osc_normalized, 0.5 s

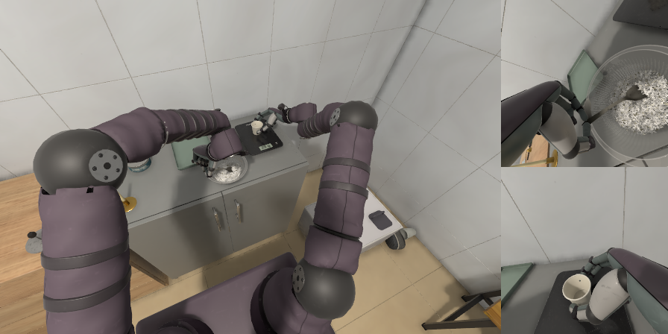R 740 -368 48, 18 72 -67, 97 -24 0, 42, tips 15 11 140, 24 68 141, 6 67 140, -9 33 67, -22 32 60. L 566 -66 59, -2 35 -93, -100 -7 0, 0, tips 17 -31 121, 17 -50 123, 7 -36 69, -9 -35 60, -22 -34 54. Camera 44 -32 692, 58 -25 -77, -39 -92 0

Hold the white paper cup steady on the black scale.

[0.000, 0.002, -0.004, 0.000, 0.000, 0.000, 0.34, 0.000, 0.000, 0.000, 0.000, 0.000, 0.000, 0.000, 0.000, 0.000, 0.000, 0.000, 0.000, 0.000, 0.000, 0.000, 0.002, -0.050, 0.016, -0.460, -0.036, 0.000, 1.00, 0.000, 0.000, 0.000, 0.000, 0.000, 0.000, 0.000, 0.000, 0.000, 0.000, 0.000, 0.000, 0.000, 0.000, 0.000]
